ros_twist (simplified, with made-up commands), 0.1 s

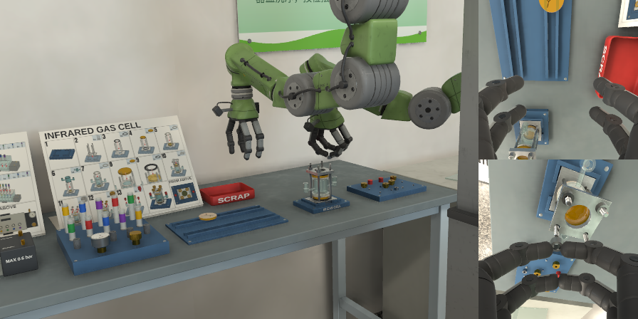R 471 -5 151, 9 -26 -96, 95 32 0, 6, tips 19 -12 131, 18 10 131, -18 7 130, -18 -7 129. L 561 232 180, 0 0 -100, 100 -1 0, 74, tips 19 45 146, 18 -45 147, -18 -45 146, -18 45 146. Base. Camera -702 881 467, 87 -44 -21, -46 -89 -5

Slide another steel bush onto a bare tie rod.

right_twist: {linear: {x: 0.000, y: 0.000, z: 0.000}, angular: {x: 0.00, y: 0.00, z: 0.00}}
right_gripper: {position: 0.000}
right_thumb: {thumb_x: 0.000, thumb_y: 0.000, thumb_z: 0.000}
right_index: {index_x: 0.000, index_y: 0.000, index_z: 0.000}
right_middle: {middle_x: 0.000, middle_y: 0.000, middle_z: 0.000}
right_ring: {ring_x: 0.000, ring_y: 0.000, ring_z: 0.000}
left_twist: {linear: {x: 0.000, y: 0.000, z: 0.000}, angular: {x: 0.00, y: 0.00, z: 0.00}}
left_gripper: {position: 0.074}
left_thumb: {thumb_x: 0.000, thumb_y: 0.000, thumb_z: 0.000}
left_index: {index_x: 0.000, index_y: 0.000, index_z: 0.000}
left_middle: {middle_x: 0.000, middle_y: 0.000, middle_z: 0.000}
left_ring: {ring_x: 0.000, ring_y: 0.000, ring_z: 0.000}
cmd_vel: {linear: {x: 0.000, y: 0.000}, angular: {z: 0.00}}
